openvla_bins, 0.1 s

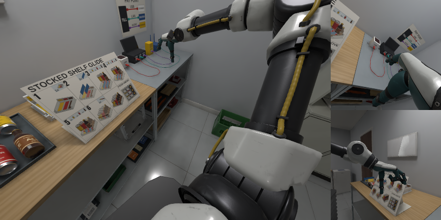R 1 -315 619, -15 44 88, -66 -71 24, 96, tips 15 -12 123, 23 106 124, 6 106 125, -10 40 66, -21 39 60. Base. Head -40 43. Camera 517, 6 -68 -73

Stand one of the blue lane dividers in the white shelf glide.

122 118 126 141 120 127 255 128 128 128 128 128 128 128 128 128 128 128 128 128 128 128 128 128 128 128 128
